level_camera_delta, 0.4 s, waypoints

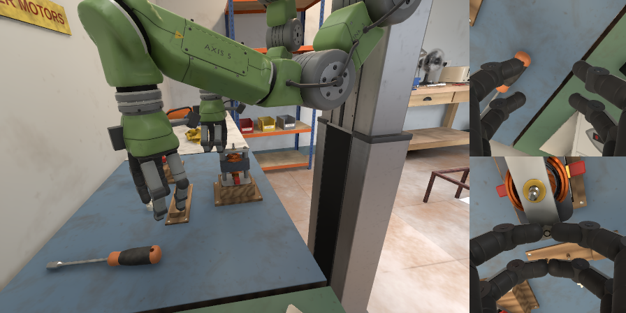R -66 212 578, 0 100 -1, -12 -1 -99, 5, tips 18 -11 130, 18 10 130, -18 7 129, -18 -7 129. L -135 193 306, 0 100 0, 63 0 -77, 45, tips 18 30 146, 18 -31 147, -18 -30 146, -18 30 147. Base. Camera 1174, -2 37 93, 100 6 0

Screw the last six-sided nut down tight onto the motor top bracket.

R505500511500585500495t500502500i500497499m500500499r500500499 L500500500500500500499t500499500i500501500m500501500r500500500 B500500500
